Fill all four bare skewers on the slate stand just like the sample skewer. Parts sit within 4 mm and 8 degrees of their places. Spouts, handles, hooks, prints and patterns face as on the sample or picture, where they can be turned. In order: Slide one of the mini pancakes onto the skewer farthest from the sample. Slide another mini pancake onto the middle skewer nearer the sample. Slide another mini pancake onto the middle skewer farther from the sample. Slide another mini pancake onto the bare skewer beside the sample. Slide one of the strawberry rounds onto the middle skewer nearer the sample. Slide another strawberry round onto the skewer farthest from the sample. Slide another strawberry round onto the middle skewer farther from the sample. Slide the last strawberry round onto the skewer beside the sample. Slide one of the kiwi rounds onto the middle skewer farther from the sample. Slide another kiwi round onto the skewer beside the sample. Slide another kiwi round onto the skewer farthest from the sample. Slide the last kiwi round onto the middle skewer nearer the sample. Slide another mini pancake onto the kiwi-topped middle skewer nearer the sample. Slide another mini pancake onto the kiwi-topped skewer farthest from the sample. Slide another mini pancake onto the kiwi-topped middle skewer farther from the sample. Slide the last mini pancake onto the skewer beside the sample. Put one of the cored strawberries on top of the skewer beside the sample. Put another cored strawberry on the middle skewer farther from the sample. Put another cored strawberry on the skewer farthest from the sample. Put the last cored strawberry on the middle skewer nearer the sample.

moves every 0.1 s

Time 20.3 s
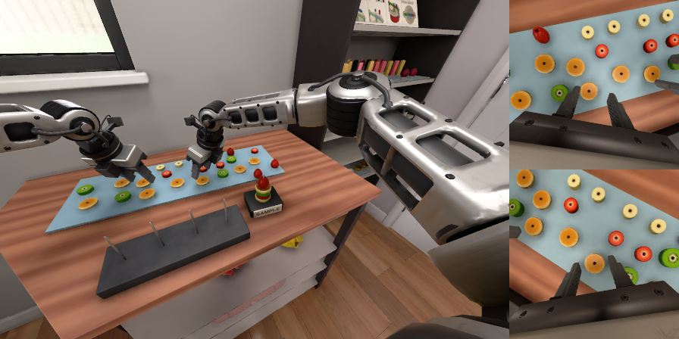C537 R454583365462591518542500591050e540519328 L417578349501593538600500496050e392514262

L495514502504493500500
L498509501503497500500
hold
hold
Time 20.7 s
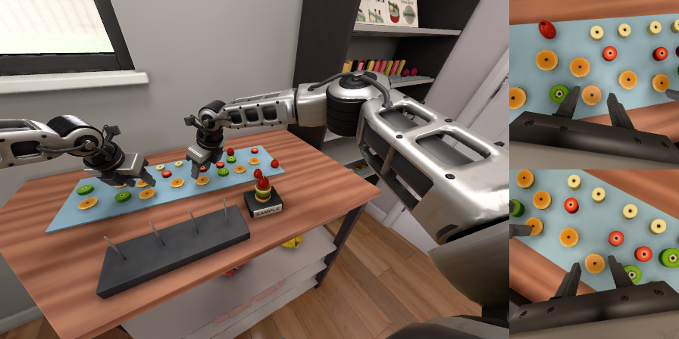C537 R454583365462591518542500591050e540519328 L416583350499591542600500503050e391515261

L500500500
hold
R500501500 L500501500
R500506500 L500506500
R499512500 L499512500
R498516500 L499517499
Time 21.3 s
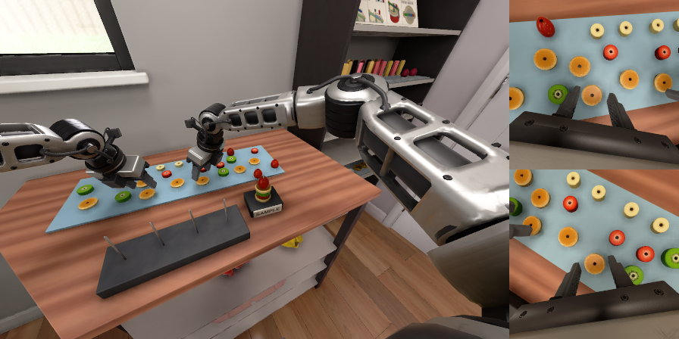C537 R453585365462591518542500591050e540520328 L416585350499591542600500503050e391516262

R498517500 L499518499e501504503
R499514500 L500514500501501500500
R500509500 L500509500
R500505500 L500505500
